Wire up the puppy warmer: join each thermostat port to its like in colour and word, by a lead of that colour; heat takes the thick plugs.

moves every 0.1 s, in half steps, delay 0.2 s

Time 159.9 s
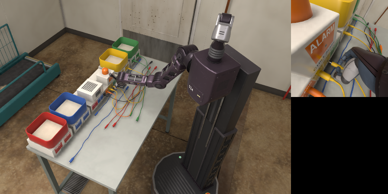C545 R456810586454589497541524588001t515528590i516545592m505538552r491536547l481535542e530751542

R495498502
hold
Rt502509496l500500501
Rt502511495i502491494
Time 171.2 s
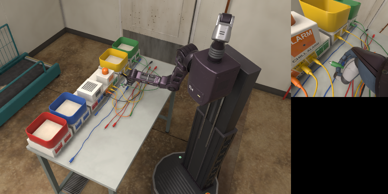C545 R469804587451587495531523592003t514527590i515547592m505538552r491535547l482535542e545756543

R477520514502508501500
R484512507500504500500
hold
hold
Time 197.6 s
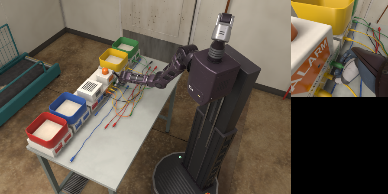C545 R456809594443582504541524588015t514521590i514558592m505537561r492534554l482533549e532752543

R523462471503482499500r500500501
R526464457503470497500
R527466444506458496500e575512512
R530472437508448497500
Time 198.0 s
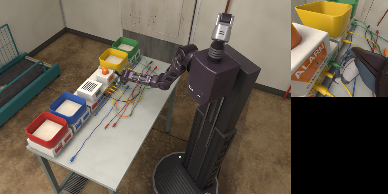C545 R460802589443582498530523592014t514521591i514558592m505537562r492534555l482533550e541755542

R530478432508444497500
R529484430507444499500
R528492427507444499500
R529496430507444499500
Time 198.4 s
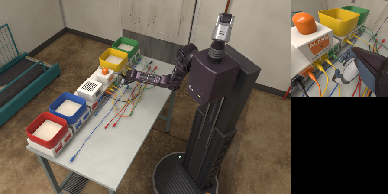C545 R465798578448584485501518598014t514521591i514558592m505537562r492534555l482533550e556756546

R528498432507444499500e558478539
R529498430508444501500e552472543
R527500429508442501500e543470542
R527500429508442501500e535468541
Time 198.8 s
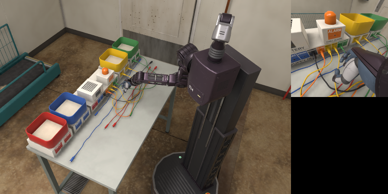C545 R472797562458586470460512591014t514521591i514558592m505537562r492534555l482533550e568752552

R527502429507444503500e528468542
R527506429507446505500
R526518431507446505500
R526532433505446504500
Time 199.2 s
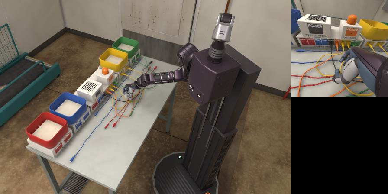C545 R478798548470587461429506570014t514521591i514558592m505537562r492534555l482533550e574747559

R525542435505450504500
R523544440505454504500
R518538451505462504500
R514530467503474503500
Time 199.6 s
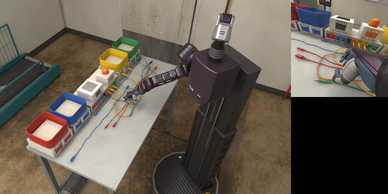C545 R483804537480588457411502545014t514521591i514558592m505537562r492534555l482533550e573743564

R508518480502484501500
hold
R500500496
hold
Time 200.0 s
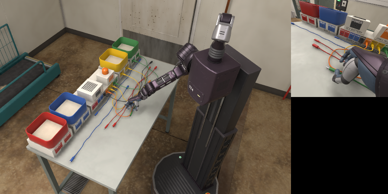C545 R486809531486588456404500529014t514521591i514558592m505537562r492534555l482533550e571742566

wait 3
R497500497
hold
hold
R499500497
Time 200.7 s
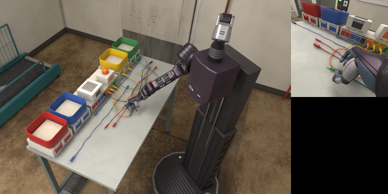C545 R485809530486588455404500529014t514521591i514558592m505537562r492534555l482533550e570742566

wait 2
R499516497t501505500i501495500
R499532497498502499500
R500540496t500504500i500495500
R501534498i500495500
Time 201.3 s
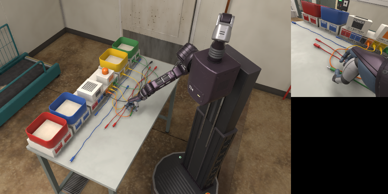C545 R485811530486588455404500529011t514523591i515556592m505537562r492534555l482533550e569743564

R501522498t500501500i501495500
R501512498t500497500i501495500m500500501
Ri501495500
Ri500495500
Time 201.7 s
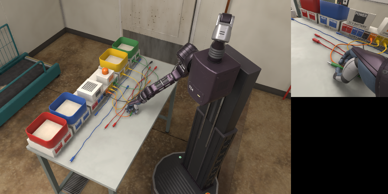C545 R485817530486588455405500530005t515526590i515550592m505537562r492534555l482533550e568745563

R501504498i500495500
Ri500495499
Ri501495499
Ri501495499
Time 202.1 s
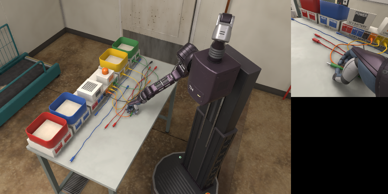C545 R485817530486588455405500530006t515523590i516545592m505537563r492534555l482533550e568745563

hold
Rt500505498i501496497m500500499r500500499
Rt500510496i501492494m500500497r500500497l500500498
R503502497t501515494i503487490
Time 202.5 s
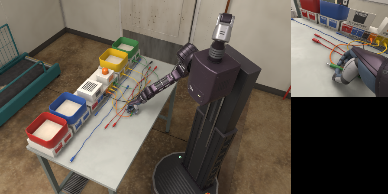C545 R485817530486588455405500530005t515523591i516544592m505537563r492534555l482533550e568745563

R503492499t501516493i503484488m500500497l501500498
R502478505t501515493i502483488m500500497r500500498l501501498
R500462515500504500500t501513494i503485490r500500498
R499456528501514498500t500509497i502490493m500500497r500500498l500500498
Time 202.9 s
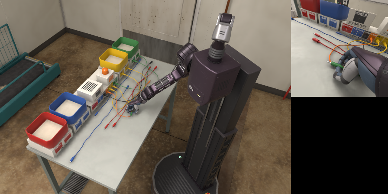C545 R485816530486588455405500530001t515527589i516543592m505537559r492534553l482533547e569744563

R496454542500526496500t501506498i502491495r500500498l500500498
R492456555500540496500t501506498m500500498r500500498
R490462565499550493500i502491494m500500498r500500498l500500498e526510478
R487468573499556493500t501509496i503489492m500500498r500501498l500501498
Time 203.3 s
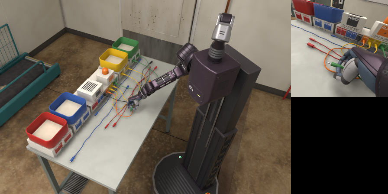C545 R484807539481588457411503545002t515527590i516544593m505537555r492534550l482534545e574743564

R487474575497558492500t501511495i503488491
R487482575496558494500t501512494i503487490m500501499
R487486575496558494500t501514493i503485489m500501499r499501499
R487494575496558494500t502515492i504484488
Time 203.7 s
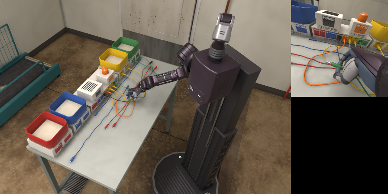C545 R482802552472589463431508572001t515527590i516543592m506537554r492535548l482535543e576747558

R487498575494560493500t502516492
R487500575493560495500r500501500e459522474
R487502573493558495500
R485504574495558496500
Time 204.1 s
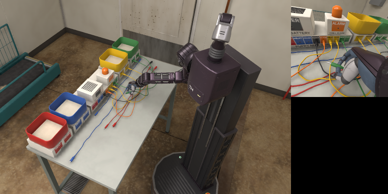C545 R479801567463589473464513592001t515527590i516543592m506538553r491535547l482535543e571752551

R485506572494558498500
R486508570494556498500
R485512567492554499500
R482516564494550500500
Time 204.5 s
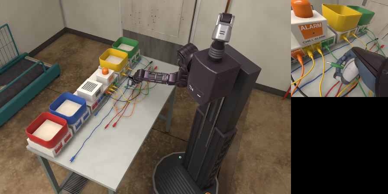C545 R476802583456588485503518598001t514527590i516543592m506538553r491536547l482535543e559755548

R476520557496544500500
R471522544498532499500e429486510
R469526528498520499500
R473522517498512499500
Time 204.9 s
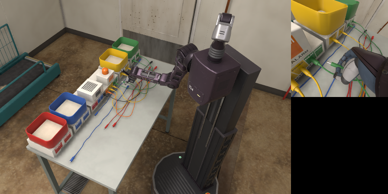C545 R471806597453588496536523590001t514527590i516543592m506538553r491536547l482535543e545754547

R479516509
R488508504t502514493i503486490
R496504498502500501500t501509496i502490494r500500499
Rt501507497i502492495
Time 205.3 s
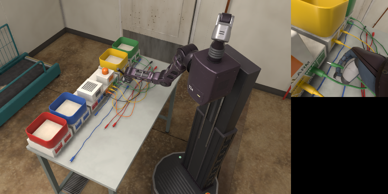C545 R467810599453588498541524588001t514527590i516543592m506538553r491536547l482535543e538752548

R501498498
hold
hold
hold
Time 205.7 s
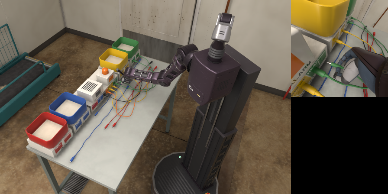C545 R467810599453588498541523588002t515527590i516544592m506538553r492536547l482535543e537752548

hold
R498500506498500499500
R495500511
R491500511498502499500
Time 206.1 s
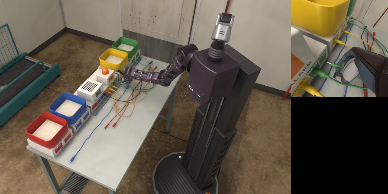C545 R467810599453588498541524588002t515527590i516544592m506538553r492536547l482535543e537751548

R489500506
R488498504500500500500
R490498502
R492500503
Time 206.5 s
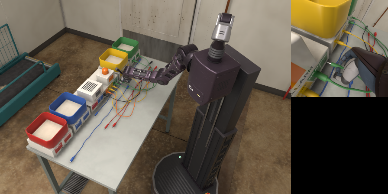C545 R465810602453588497541525588002t515527590i516544592m506538553r492536547l482535543e533749550

R492498503
R493498501
hold
Rt501509495i502490493
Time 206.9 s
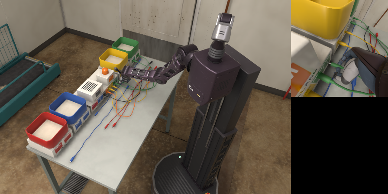C545 R463810603453588497541524588002t514527590i516544592m506538553r492536547l482535543e531748550

Rt502511494i503488492
Rt502512494i503487491
R499498497t503518490i504482486
R499496493t503520487i505480483
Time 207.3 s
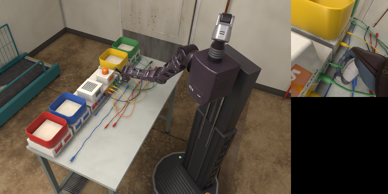C545 R463810603453588497541524588002t514527590i516544592m506538553r492536547l482535543e531748550

R494496493t503521487
R486496497
R482496501t503520488
R480496502
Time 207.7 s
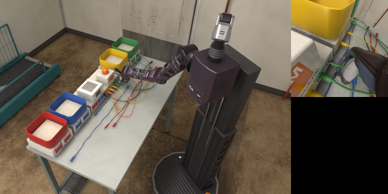C545 R462810602453588497541524588000t514528589i516544592m506538553r492536547l482535543e530748550

R478496502
R475494503
R475494503
hold
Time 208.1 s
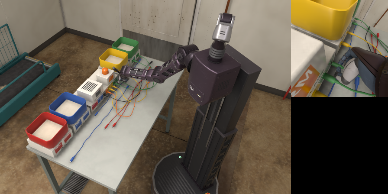C545 R460810603454589497542525588000t514528589i516544592m506538553r492536547l482535543e527746550

R487496501
R493496501
R495496502
hold
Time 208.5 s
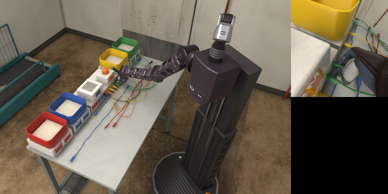C545 R459810603454589497542524588000t512529589i516544592m506538553r492536547l482535543e526746550

hold
R499498497
R503498497
R503498497
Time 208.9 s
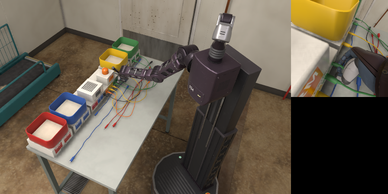C545 R460810603453588497542525588000t513529589i516544592m506538553r492536547l482535543e527746550

hold
hold
hold
hold
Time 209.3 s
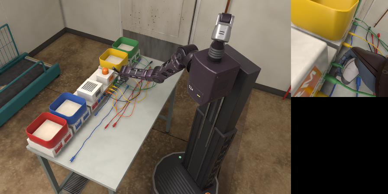C545 R460810603453588497541524588000t514528589i516544592m506538553r492536547l482535543e528747550

R502496496
R503496497
Rt504519489i505479482
hold
hold
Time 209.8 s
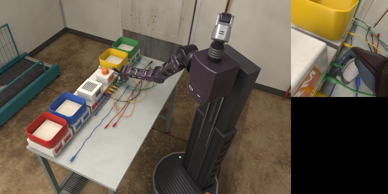C545 R460810603453588497541524588000t514528589i516544593m506538553r492536547l482535543e528747550

Rt502510495i503488492
Rt499500500i500499500
Rt500498500i500502500
Rt500496500i500503500
Rt500491499i499513498m500499502r500500501l500500501
Rt499489501i498514498m500499506r500498505l500499504
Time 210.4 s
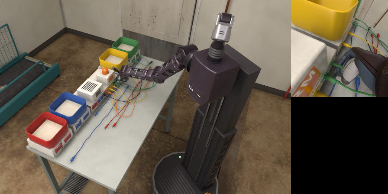C545 R460810603453588497541524588005t514526590i515547593m506538553r492536547l482535543e528747550

Rt499490501i499508499m500498506r500499504
Rm500500505r500498503l501498503
R503494497i500499500m500500504r500499504l501499503
R506488496i500499500l501499502
